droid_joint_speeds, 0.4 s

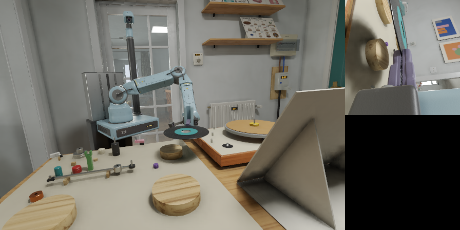R joints -62 72 -44 111 -92 58 62, 579 73 106, 60 -80 0, 0 1 100, 1. Torso joints 592. Base. Camera 1041 -422 287, -74 65 -19, 67 74 -5

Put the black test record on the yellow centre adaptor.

[-0.09, -0.01, 0.02, -0.46, 0.08, 0.09, -0.45, 1.00, 0.000, 0.000, 0.000, 0.000]
